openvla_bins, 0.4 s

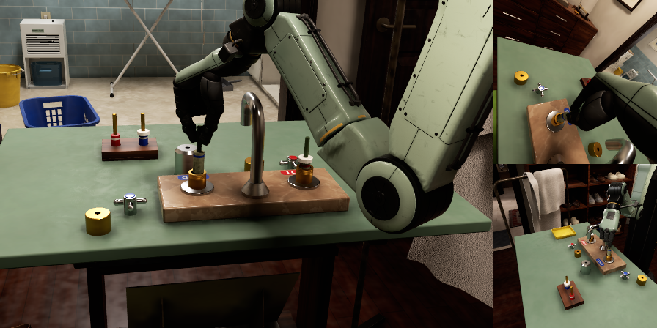R -82 -53 999, -4 92 39, -83 -24 51, 0, tips 20 45 148, 22 68 150, 8 53 77, -14 50 68. Base. Camera 1278, 4 -92 -39

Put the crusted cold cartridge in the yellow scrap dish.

139 80 142 128 128 128 0 128 128 128 128 128 128 128 128 128 128 128 128 128 128 128
